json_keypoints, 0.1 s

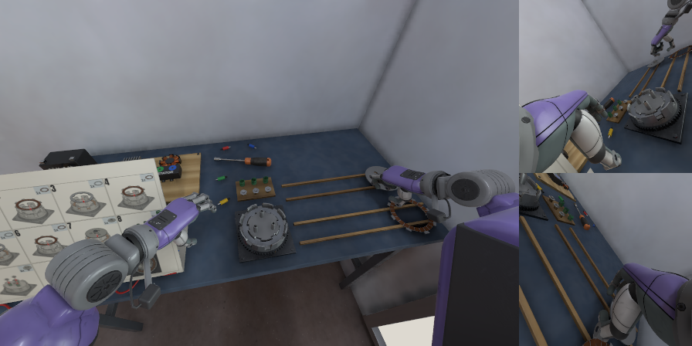R 372 -470 69, 16 -17 -97, 95 30 10, 19, tips 17 23 107, 17 70 108, 6 44 74, -10 40 66. L 382 59 113, 28 -26 -92, -67 63 -39, 70, tips 15 -4 125, 21 -89 125, 4 -89 125, -12 -90 122. Base. Camera 132 -20 539, 65 -17 -74, -25 -97 0
{"right": {"points": [352.8, -449.2, 186.1, 353.5, -475.6, 67.4, 390.3, -464.1, 71.4], "thumb": [16.6, 23.3, 106.6], "index": [16.9, 70.3, 107.6], "middle": [6.2, 43.7, 73.8], "ring": [-9.9, 40.0, 65.6]}, "left": {"points": [348.4, 91.1, 223.5, 352.2, 87.7, 95.5, 412.8, 31.2, 130.3], "thumb": [15.0, -4.2, 124.6], "index": [21.0, -89.2, 125.4], "middle": [4.1, -89.0, 125.3], "ring": [-12.4, -90.2, 121.6]}, "base": [0.0, 0.0, 0.000]}

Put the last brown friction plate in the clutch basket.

{"right": {"points": [364.0, -508.3, 175.7, 351.9, -527.1, 56.3, 390.4, -523.7, 58.1], "thumb": [16.6, 23.1, 106.6], "index": [16.4, 70.0, 107.4], "middle": [6.2, 43.1, 73.3], "ring": [-9.9, 39.9, 65.3]}, "left": {"points": [348.5, 91.1, 223.2, 352.2, 87.8, 95.2, 412.9, 31.2, 130.0], "thumb": [15.2, -4.8, 124.8], "index": [20.9, -89.7, 125.3], "middle": [4.1, -89.9, 125.3], "ring": [-12.5, -90.4, 121.6]}, "base": [0.2, -0.2, 0.000]}
